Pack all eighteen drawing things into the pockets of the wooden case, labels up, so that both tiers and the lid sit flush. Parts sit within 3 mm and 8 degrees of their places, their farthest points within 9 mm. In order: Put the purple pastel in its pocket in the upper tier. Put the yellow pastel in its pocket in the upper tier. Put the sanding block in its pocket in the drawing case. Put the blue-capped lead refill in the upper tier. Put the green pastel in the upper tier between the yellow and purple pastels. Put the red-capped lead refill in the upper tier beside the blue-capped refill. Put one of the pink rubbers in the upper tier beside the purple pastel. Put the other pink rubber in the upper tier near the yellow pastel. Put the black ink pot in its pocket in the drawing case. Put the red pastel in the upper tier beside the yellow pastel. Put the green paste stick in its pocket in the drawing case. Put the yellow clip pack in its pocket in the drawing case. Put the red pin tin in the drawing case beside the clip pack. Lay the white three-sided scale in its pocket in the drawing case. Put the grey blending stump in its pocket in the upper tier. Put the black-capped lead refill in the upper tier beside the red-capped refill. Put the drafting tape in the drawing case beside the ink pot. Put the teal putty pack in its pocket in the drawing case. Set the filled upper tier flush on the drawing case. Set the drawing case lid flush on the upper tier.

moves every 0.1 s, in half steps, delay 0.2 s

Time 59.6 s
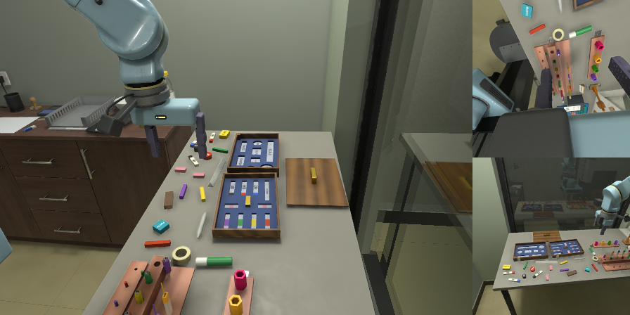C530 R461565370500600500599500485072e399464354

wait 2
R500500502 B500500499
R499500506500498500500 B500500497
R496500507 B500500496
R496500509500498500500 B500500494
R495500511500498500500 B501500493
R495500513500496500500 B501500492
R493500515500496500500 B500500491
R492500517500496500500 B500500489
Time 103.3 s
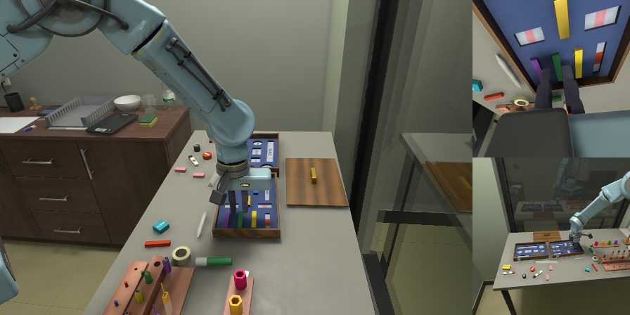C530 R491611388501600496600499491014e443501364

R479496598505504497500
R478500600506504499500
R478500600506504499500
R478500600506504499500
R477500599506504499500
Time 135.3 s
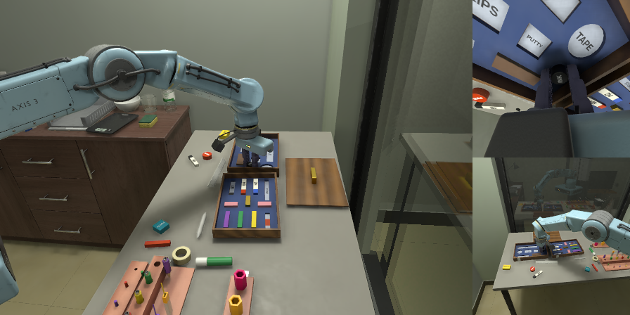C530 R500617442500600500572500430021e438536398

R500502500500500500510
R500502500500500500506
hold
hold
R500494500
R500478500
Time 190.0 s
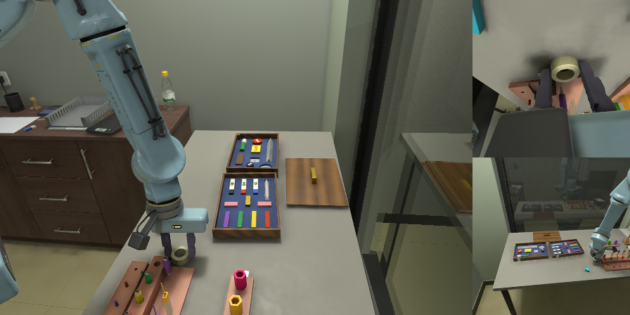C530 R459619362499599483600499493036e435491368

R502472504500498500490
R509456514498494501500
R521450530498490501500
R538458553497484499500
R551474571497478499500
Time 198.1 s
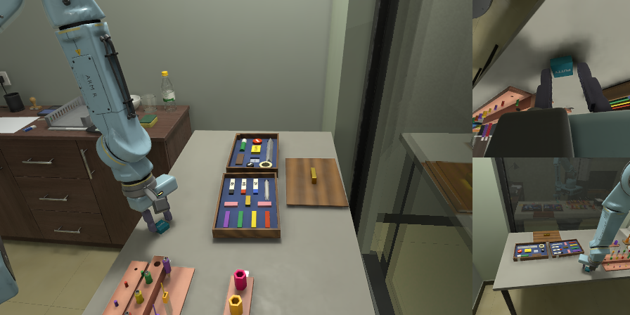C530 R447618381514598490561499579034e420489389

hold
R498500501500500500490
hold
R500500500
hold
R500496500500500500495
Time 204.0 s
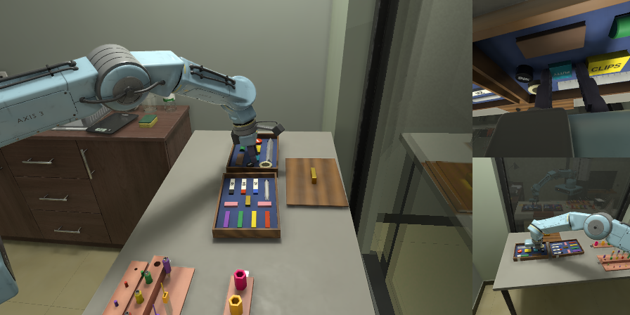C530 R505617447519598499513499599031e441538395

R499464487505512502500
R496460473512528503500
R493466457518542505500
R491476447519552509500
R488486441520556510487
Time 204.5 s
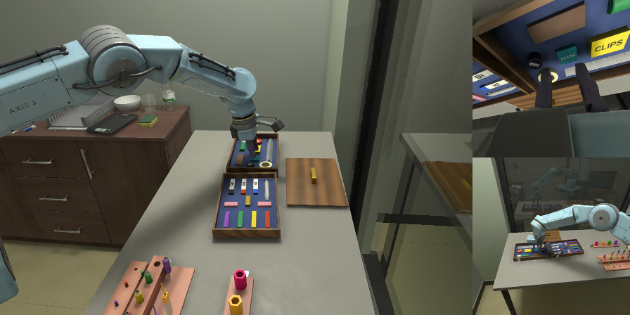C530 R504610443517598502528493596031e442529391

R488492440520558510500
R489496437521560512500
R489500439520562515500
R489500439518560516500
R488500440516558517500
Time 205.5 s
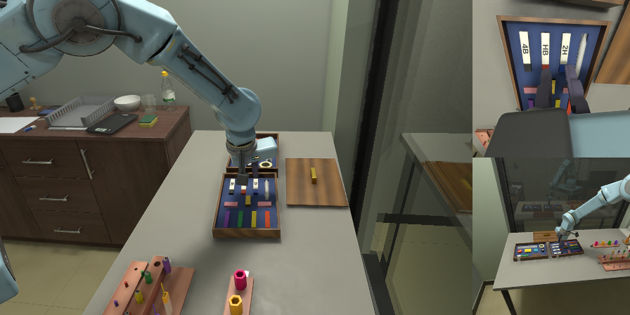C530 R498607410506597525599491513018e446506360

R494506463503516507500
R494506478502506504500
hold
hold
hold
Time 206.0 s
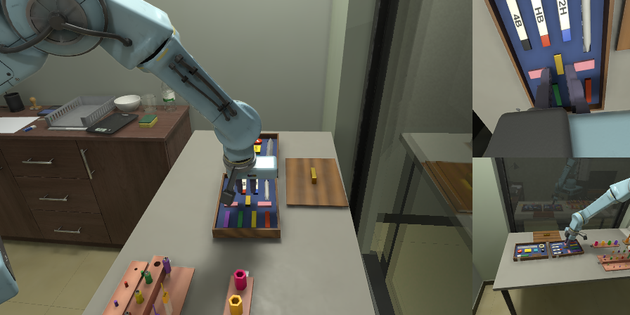C530 R496608399503595530600500492018e447503350

hold
R504518500
R505536502499498498500
R505538502
R501528502
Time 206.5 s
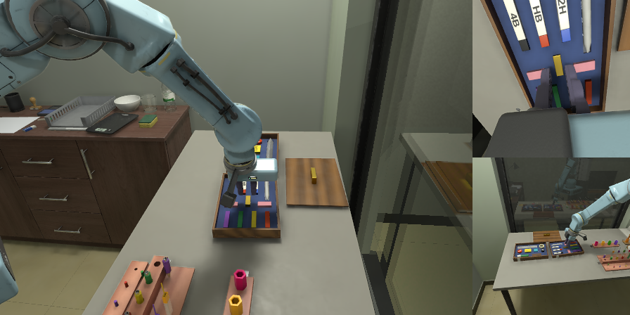C530 R496609399503595530600500492018e448504350

R500518500
R500508500
hold
R500502500500500500488
hold
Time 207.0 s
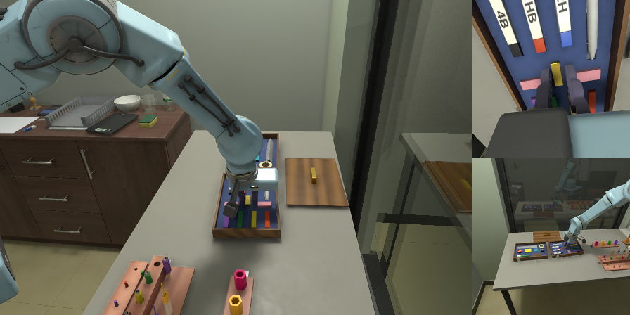C530 R497616400503596529600499493018e450509351

hold
hold
R500496500
R500486500
R500468500
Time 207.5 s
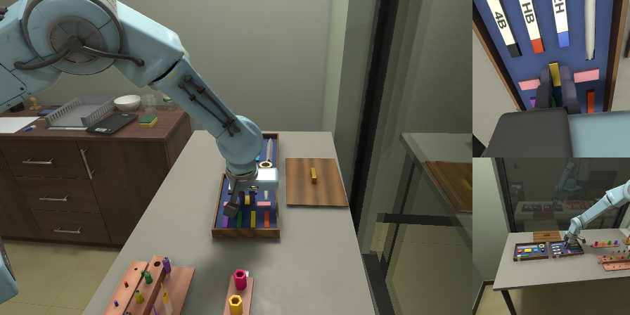C530 R497616400503596529600499493011e450509351

R499452503
R502448519
R507454543500502500500
R510470564
R511484576501502497500
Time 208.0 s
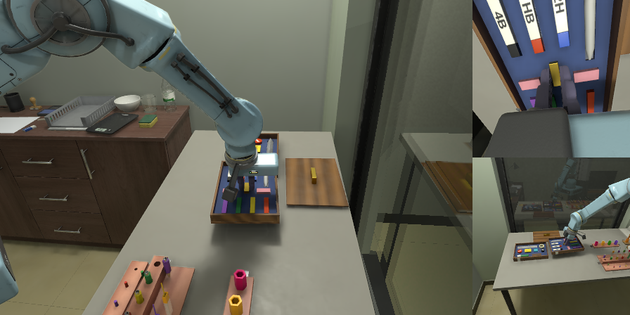C530 R497606403503596529600499493011e447504351

R511494581
R511498581501502497500
R512498578501504497500
R512498578501504497500
R510498579501502497500
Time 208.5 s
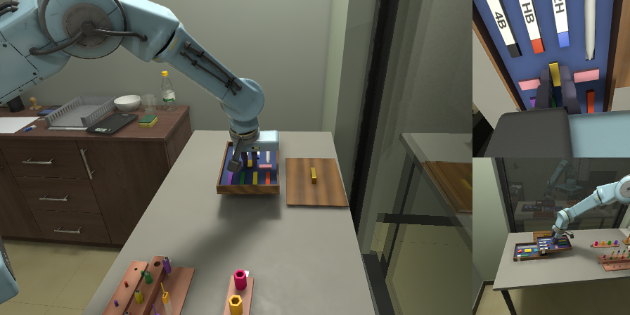C530 R500603424505595530600498491011e446508365

R510498579501502497500
R510496579503502497500
R510498579
R510498570501502497500
R510498559
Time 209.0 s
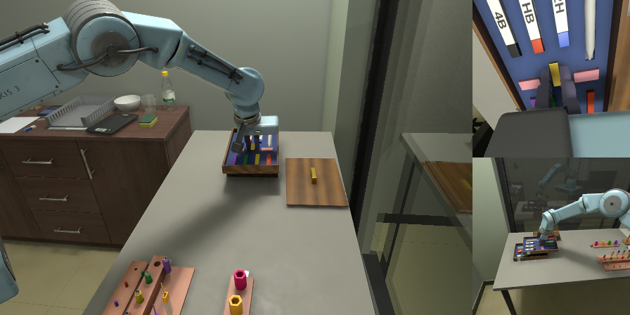C530 R503603446507595531599496488011e444518381

R508500545
R504506527
R501506513
R502500504
hold
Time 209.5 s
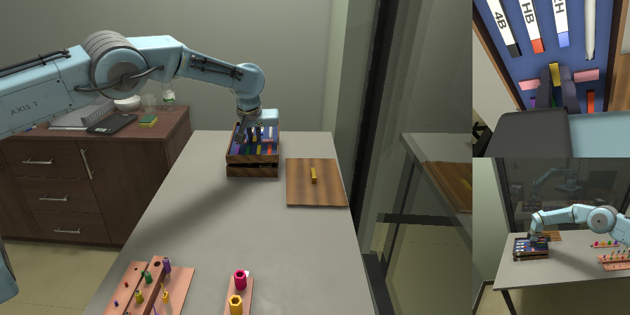C530 R505604459508595531599495488011e442532392

hold
R500504500
R501510502501500497500
R498512501
R497510499
R496504495
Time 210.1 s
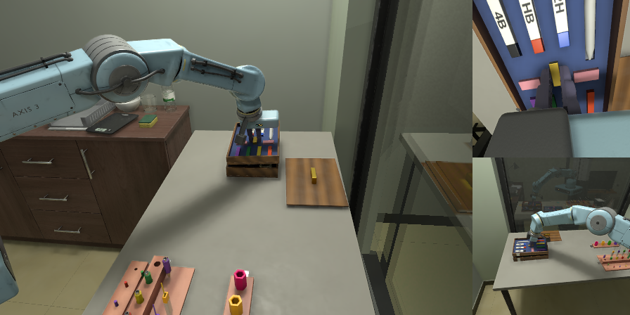C530 R505606459509595531599495488011e442533392

R493502494
R496500495499500503500
R497504495
R498506496496500506500
R498508496496500506500
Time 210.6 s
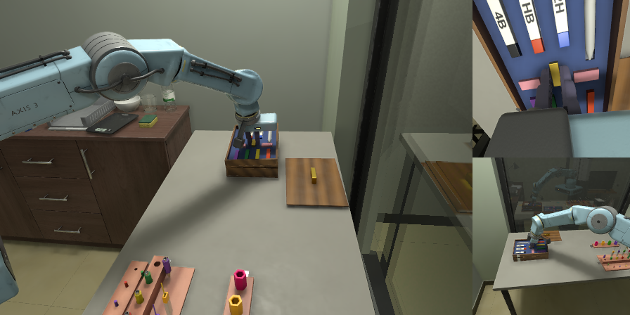C530 R504608459509594532599495487011e442533392

R501508497
R502506499498500501500
hold
hold
R500498500500500500500
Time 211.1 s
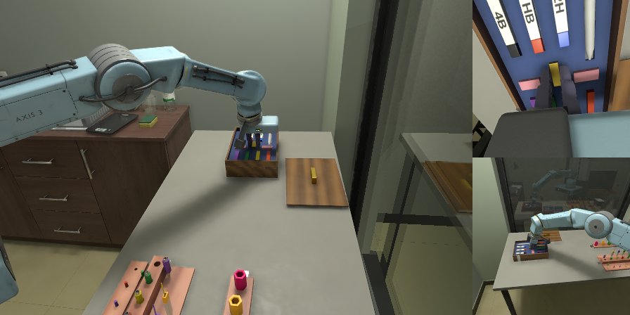C530 R504609459505595530599499487011e442538393

hold
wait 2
R500500500500500500510
R500500500500500500505
hold
R500490500
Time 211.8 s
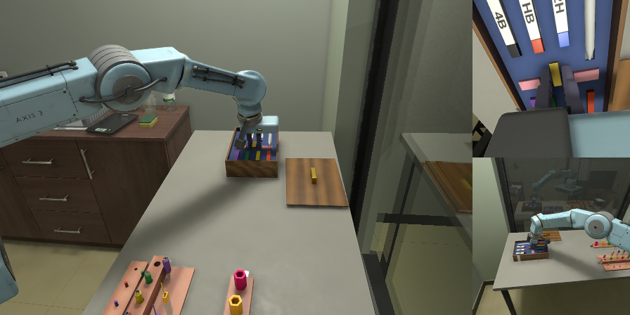C530 R504609459505595530599499487019e442538393

R501476497497498499500
R510466484494486492500
R526464470492474482500
R536476459487464477500
R542490452481454473540
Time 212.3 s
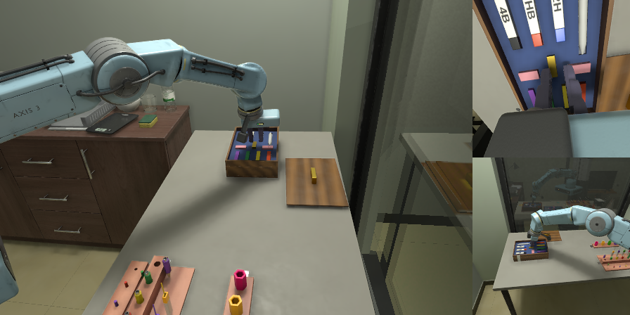C530 R506604456507596527600494495017e442535393

R545500449478450472500
R546500448478448472500
R546500448477446473500
R546500448476446476500
R545500449472446478500
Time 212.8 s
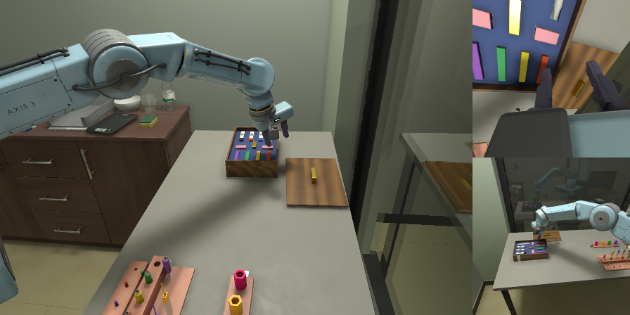C530 R518602443522596516587473541052e444530388

R545500450470446479500
R545500450470448479500
R545500449469450481500
R544502451467454482500
R544506451467458482500
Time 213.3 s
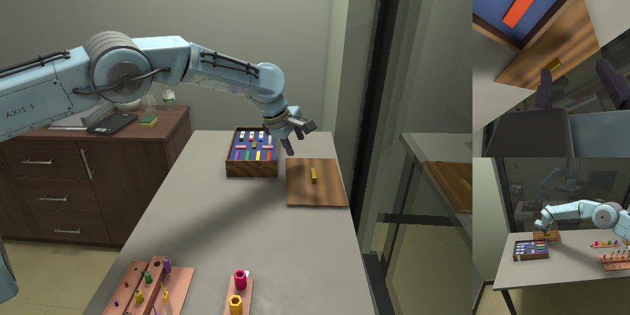C530 R530602429537593505548476584057e446531384

R540512453469462486500
R536518459475470489500
R526524470483482492500
R516528482491492495500
R506520493
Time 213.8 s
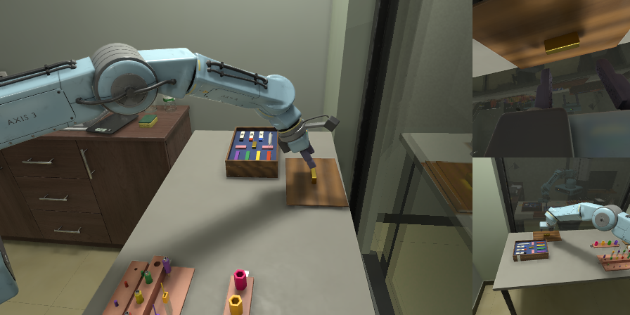C530 R541605416549587496514497599057e449535381

R502508499
hold
R500502500
hold
hold
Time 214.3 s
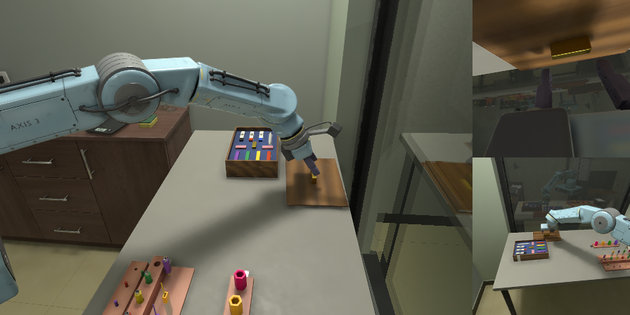C530 R543608415550586494512499599057e449539380

R501518502
R502534504
R500540504
R499530503
R501516502
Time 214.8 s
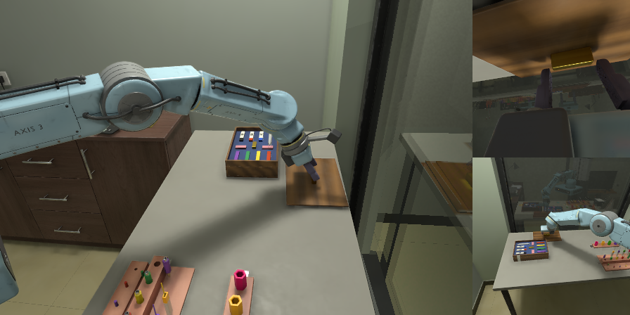C530 R543613415550586494512499599057e450543381

R500508500
hold
hold
hold
R500500500500500500485
hold
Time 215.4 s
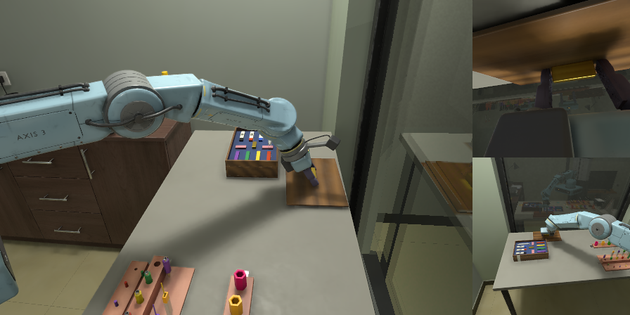C530 R543617416550586494512499599057e450546381

hold
hold
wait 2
R502494499
R502482499
R500464500
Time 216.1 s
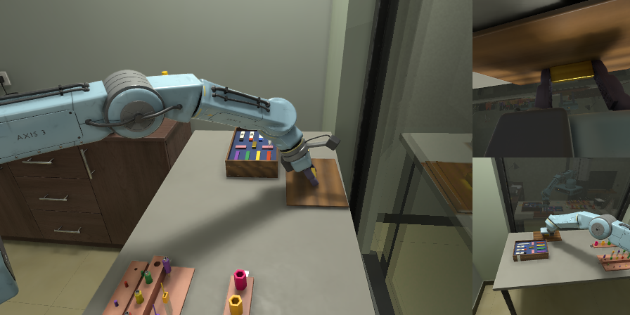C530 R543617416550586495512499599050e450546381

R497446503
R489436510502500499500
R479428521
R466440536501500497500
R451468551
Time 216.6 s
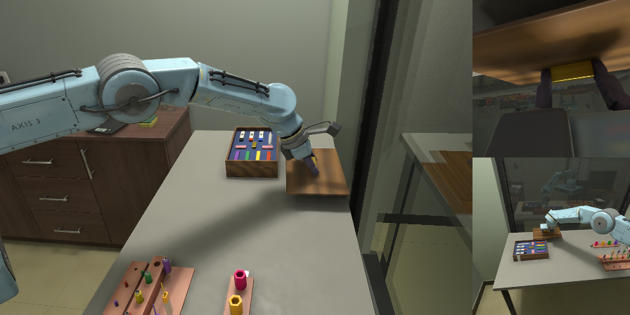C530 R542606416550586495512499599050e449537381

R444490559501502497500
R439494563
R440496561502500499500
R438498562502500499500
R440500561501500497500
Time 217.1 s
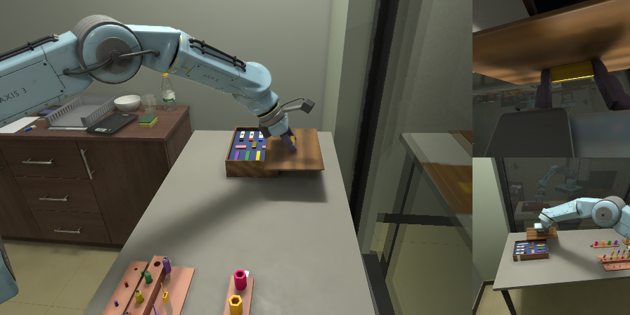C530 R529598430552585495513498599050e441523389

R441498563501500497500
R445498558501500497500
R452498549
R462500537502500499500
R476504524
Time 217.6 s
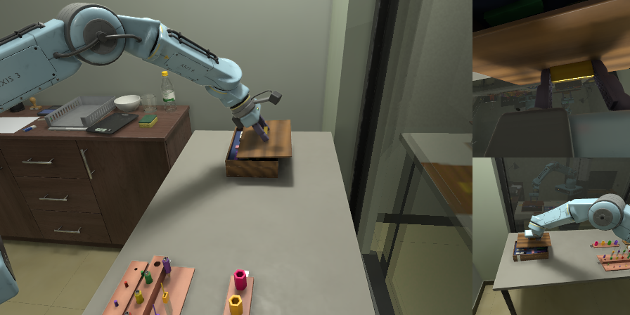C530 R512598447553584496513497599050e431519401

R490506511
hold
hold
R500498500
hold
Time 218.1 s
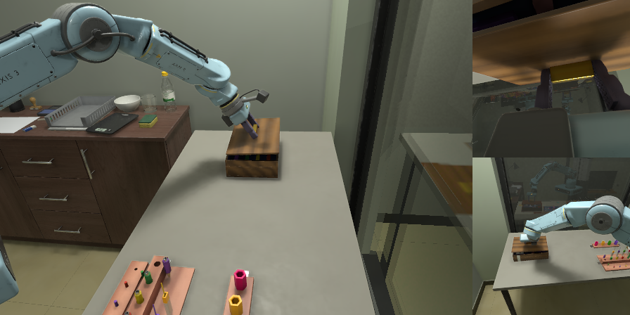C530 R507599452554584496513497599050e427519404

R498502501
R498510501
R498514501
R500514500
R497510499
R493504494
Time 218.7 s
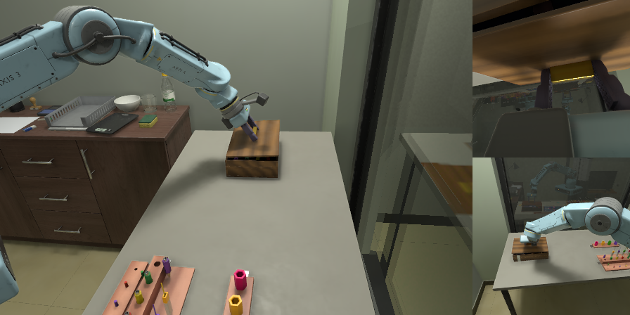C530 R506601453554584496513497599050e427520405

R490500493
R495500498501500502500
R498506501498500505500
R500506500498500505500
R500506500498500505500
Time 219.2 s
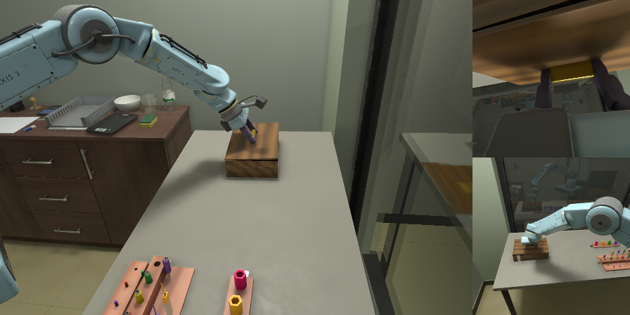C530 R505603452553585496513497599050e427520405

R501504502
R501502502
hold
hold
R501502502500500500510
R501502502500500500505
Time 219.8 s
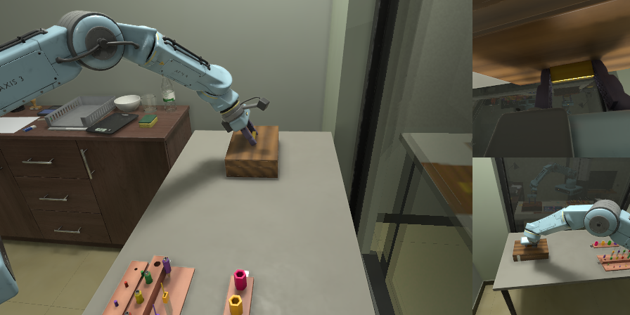C530 R505605452550586494513499599050e429522405

hold
hold
R500494500
R500480500
R499458498
R495436494
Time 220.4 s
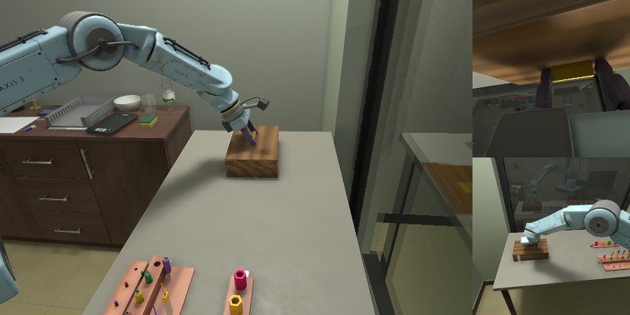C530 R506604452550586494513499599055e429522405

R483428486
R469432475
R462452471
R468472473
R479488483
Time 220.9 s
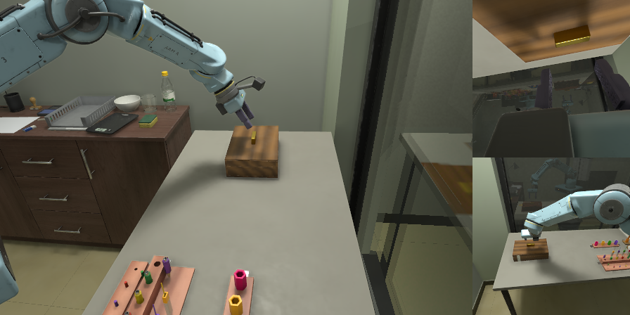C530 R502589449550586495513499599055e425507401

R490496493
hold
hold
hold
hold
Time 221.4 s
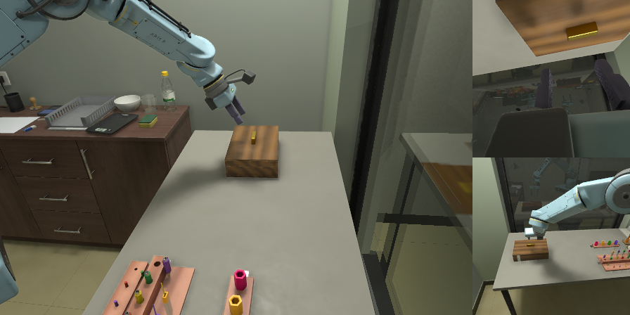C530 R496585445550586494513499599055e421500399

hold
hold
hold
hold
hold
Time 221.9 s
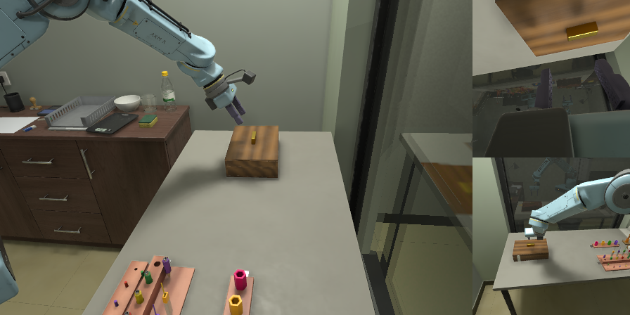C530 R497585445550586494513499599055e421500399

hold
hold
hold
hold
hold
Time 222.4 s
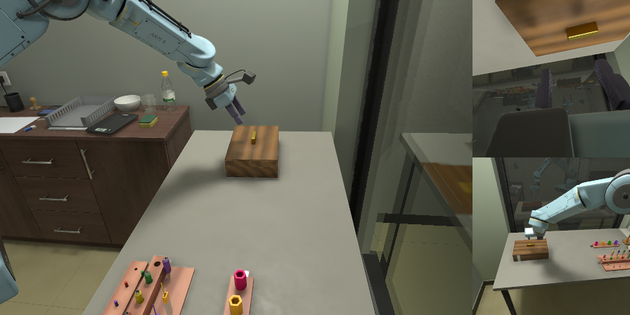C530 R497585445550586494513499599055e421500399

done
